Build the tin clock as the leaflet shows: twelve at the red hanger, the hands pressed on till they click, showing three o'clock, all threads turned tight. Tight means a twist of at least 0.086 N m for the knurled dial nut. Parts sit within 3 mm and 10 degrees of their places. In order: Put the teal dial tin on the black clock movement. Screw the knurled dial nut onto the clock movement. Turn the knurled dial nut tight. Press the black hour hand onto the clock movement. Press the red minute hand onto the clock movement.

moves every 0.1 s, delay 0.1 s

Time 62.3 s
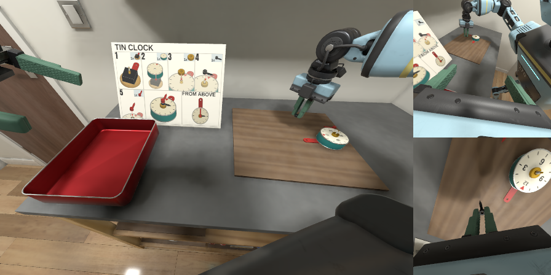C545 R585577351500600500562500422012e622512286 L447526295591541510510501401110e377561242

R536491477500467499500e528523474
R535495477499468499500e526529475
R533498478499470499500e523532476
R528499482500475499500
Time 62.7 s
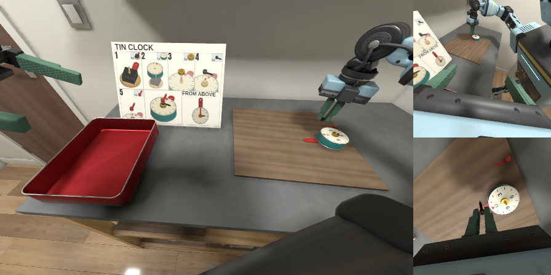C545 R600573341500600500591500460012e634523274 L447526295591541510510501401110e377561242

R522500485500480499500
R516500489499485500500
R511501492499489500500
R508500495500493500500
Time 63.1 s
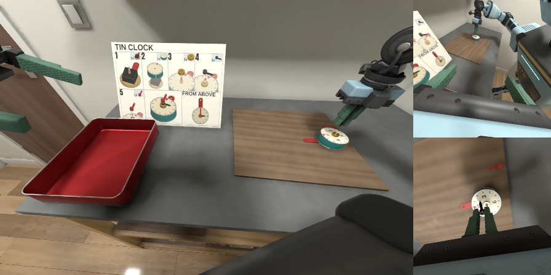C545 R609573335500600500599500486012e640534267 L447526295591541510510501401110e377561242

R505500497500496499500
hold
R501500500500499500500
R500500500
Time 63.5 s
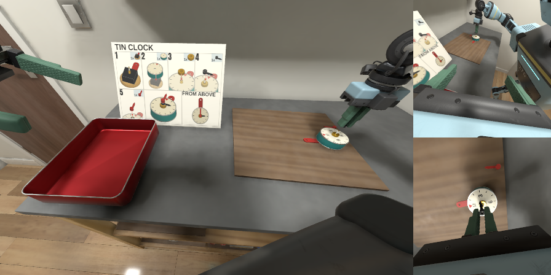C545 R611573334501600500600499492012e641537266 L447526295591541510510501401110e377561242

hold
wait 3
R500501500
R501503500
R501505500
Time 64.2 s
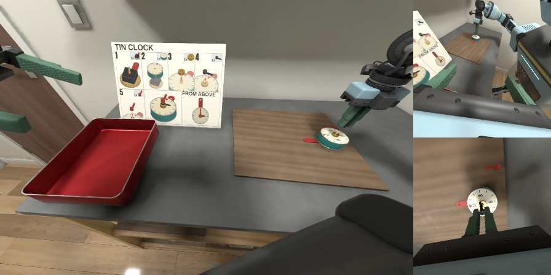C545 R611573334500600500600500492012e641537266 L447526295591541510510501401110e377561242

R500506501499499500500
R500506501
R500506501
R500505500
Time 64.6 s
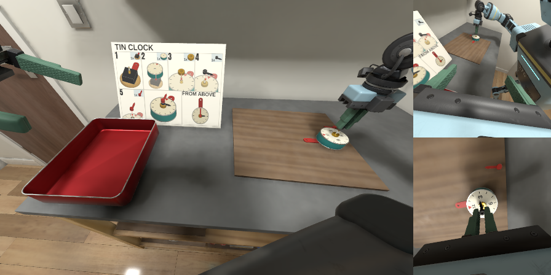C545 R611576334500600499600500493012e641538266 L447526295591541510510501401110e377561242

R500504500
R500503500
R500503499
R500502500
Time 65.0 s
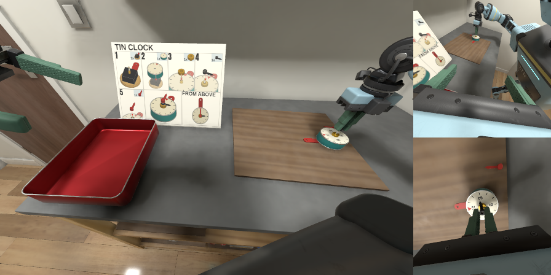C545 R611577334500600499600500493012e641538266 L447526295591541510510501401110e377561242

R500502501
R500502501
hold
R500501500
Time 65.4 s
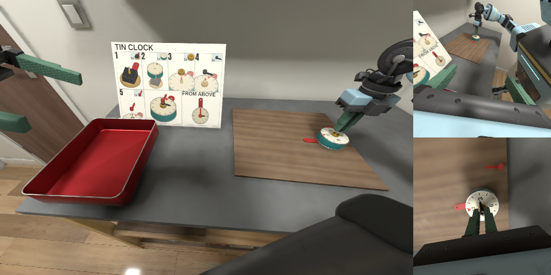C545 R611578335500600499600500493012e641539266 L447526295591541510510501401110e377561242

R500502499
hold
R500501499
R500501500
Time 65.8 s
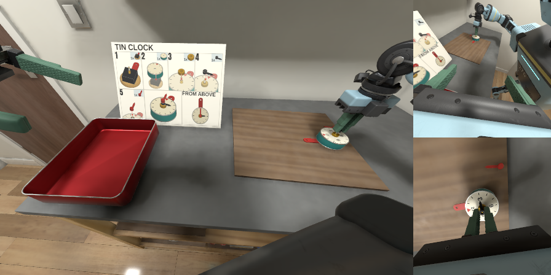C545 R611579334500600499600500493012e641539266 L447526295591541510510501401110e377561242

R500503500
hold
hold
hold
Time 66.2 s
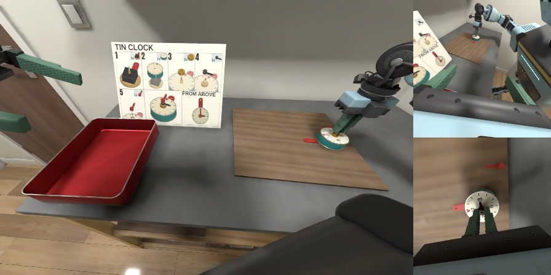C545 R611580334500600499600500493012e641540265 L447526295591541510510501401110e377561242

R500502500
R500505500
R500506500
R500505500
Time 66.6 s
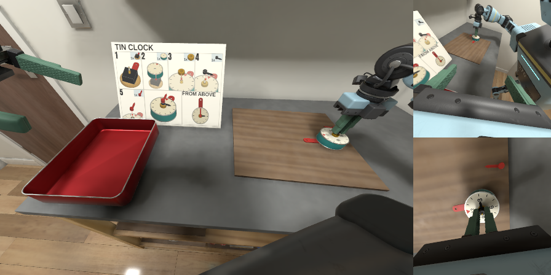C545 R611581334500600499600500493012e642540265 L447526295591541510510501401110e377561242

R500507500
R500509500
R500509500500500500500
hold
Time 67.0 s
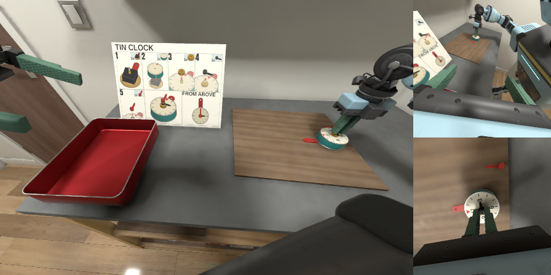C545 R611581335500600500600500493012e642540266 L447526295591541510510501401110e377561243

hold
R500503500
R500499500
R500498500
